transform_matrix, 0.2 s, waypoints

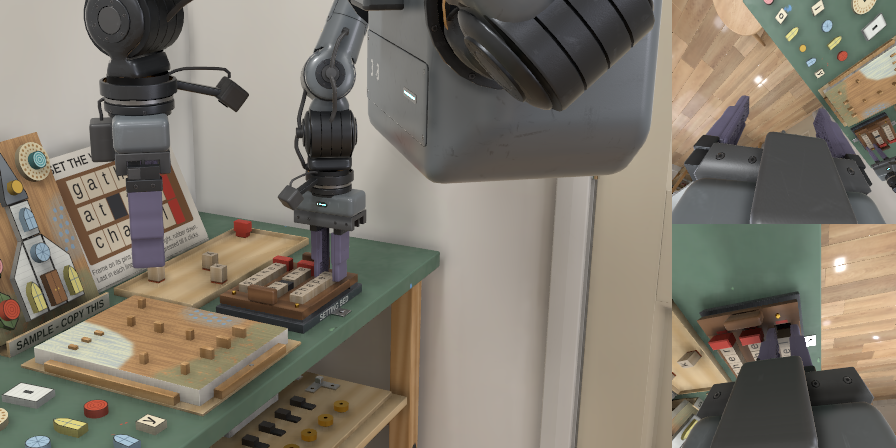R 53 -513 46, 0 0 -100, -78 62 1, 19. L 317 -46 268, 0 0 -100, 0 -100 0, 94. Base. Camera 319 927 587, -18 -94 -31, -98 19 0
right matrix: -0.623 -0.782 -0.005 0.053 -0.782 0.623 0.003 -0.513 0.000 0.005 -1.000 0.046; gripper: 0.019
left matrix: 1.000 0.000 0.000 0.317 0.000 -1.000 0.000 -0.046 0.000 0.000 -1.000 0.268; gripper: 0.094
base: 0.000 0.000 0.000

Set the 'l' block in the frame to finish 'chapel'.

right matrix: -0.623 -0.782 -0.004 0.053 -0.782 0.623 0.004 -0.513 0.000 0.005 -1.000 0.045; gripper: 0.030
